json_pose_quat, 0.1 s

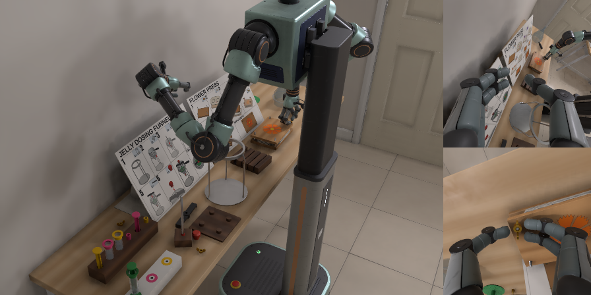R 153 -393 55, 0 0 -100, 24 97 0, 20, tips 0 -19 130, 12 18 131, -12 18 131. L 399 134 387, 6 -80 -59, -89 -32 34, 25, tips 0 22 145, 12 -20 146, -12 -21 146. Base. Camera -539 1473 1229, 41 -72 -56, -87 -50 1
{"right": {"position": [0.153, -0.393, 0.055], "rotation": [0.001, -0.120, -0.993, 0.000], "gripper": 0.020, "thumb": [0.000, -0.019, 0.130], "index": [0.012, 0.018, 0.131], "middle": [-0.012, 0.018, 0.131]}, "left": {"position": [0.399, 0.134, 0.387], "rotation": [0.371, 0.769, -0.452, 0.256], "gripper": 0.025, "thumb": [0.000, 0.022, 0.145], "index": [0.012, -0.020, 0.146], "middle": [-0.012, -0.021, 0.146]}, "base": [0.000, 0.000, 0.000]}

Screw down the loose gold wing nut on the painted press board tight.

{"right": {"position": [0.153, -0.393, 0.054], "rotation": [0.001, -0.024, -1.000, 0.000], "gripper": 0.018, "thumb": [0.000, -0.018, 0.130], "index": [0.012, 0.017, 0.131], "middle": [-0.012, 0.017, 0.131]}, "left": {"position": [0.399, 0.133, 0.387], "gripper": 0.026}}
